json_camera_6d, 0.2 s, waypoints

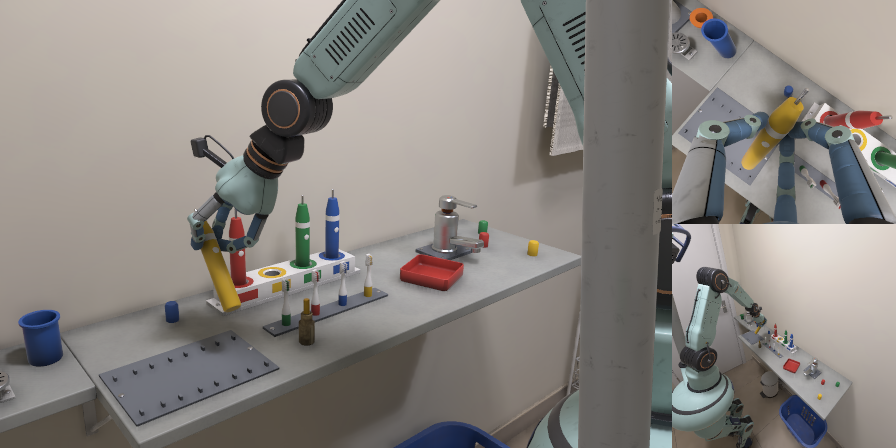R -184 25 889, -53 71 46, 64 -2 77, 17, tips 0 -28 146, 8 9 142, -7 8 142. Base. Camera 466, 1 -95 -31
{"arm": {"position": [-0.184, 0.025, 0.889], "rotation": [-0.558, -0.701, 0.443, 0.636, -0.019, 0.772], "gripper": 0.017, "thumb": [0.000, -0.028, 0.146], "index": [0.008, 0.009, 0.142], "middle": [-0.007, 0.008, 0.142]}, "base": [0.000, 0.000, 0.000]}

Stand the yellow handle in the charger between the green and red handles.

{"arm": {"position": [-0.165, 0.003, 0.911], "rotation": [-0.488, -0.800, 0.347, 0.620, -0.038, 0.784], "gripper": 0.002, "thumb": [0.000, -0.001, 0.133], "index": [0.007, -0.008, 0.137], "middle": [-0.008, -0.009, 0.138]}, "base": [0.000, 0.000, 0.000]}
